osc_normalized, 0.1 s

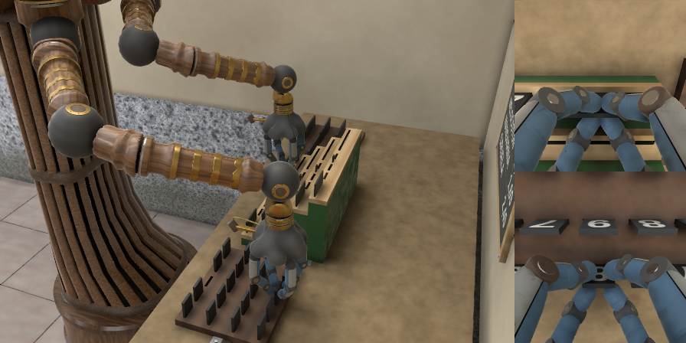R 757 -511 56, 0 0 -100, 76 65 0, 19, tips 0 -19 179, 20 0 179, 0 20 179, -20 0 179. L 642 16 72, 4 0 -100, -64 76 -3, 10, tips 0 15 178, 13 2 177, -2 -15 177, -15 -2 177. Base. Camera 972 -1360 880, -25 82 -51, 96 29 -1

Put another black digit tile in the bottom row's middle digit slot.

[0.000, -0.001, -0.006, 0.000, 0.000, 0.000, 0.89, 0.000, 0.000, 0.000, 0.000, 0.000, 0.000, 0.000, 0.000, 0.000, 0.007, 0.000, 0.000, 0.000, 0.000, 0.000, 0.000, 0.000, 0.000, 0.87, 0.000, 0.007, 0.001, 0.014, -0.002, 0.002, 0.001, -0.008, 0.001, -0.013, 0.001, 0.003, 0.000, 0.000, 0.000]
